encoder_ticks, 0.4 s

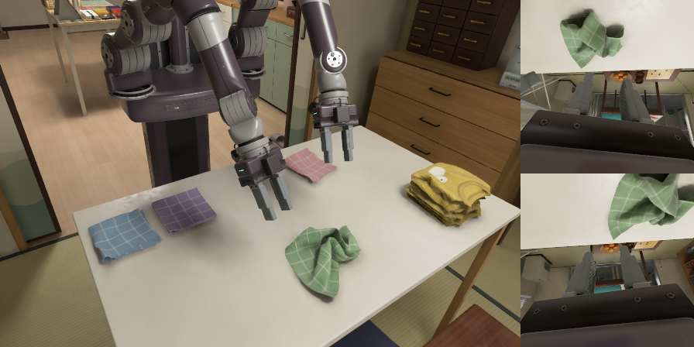R joints -14 52 -9 103 51 -1 -49, 609 -60 948, 55 12 -83, -21 98 0, 38. L joints 0 24 23 98 66 11 -82, 562 148 991, 51 -17 -85, 33 94 1, 41. Torso joints 728. Base. Camera 1063 -414 1420, -69 47 -56, 54 84 4
1894,2638,1950,3222,2623,2039,1488,38,2043,2317,2305,3168,2799,2168,1116,41,728,0,0,2048

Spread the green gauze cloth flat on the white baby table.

1852,2805,1895,3026,3473,1925,751,35,2043,2323,2256,3198,2736,2174,1180,41,715,0,0,2048
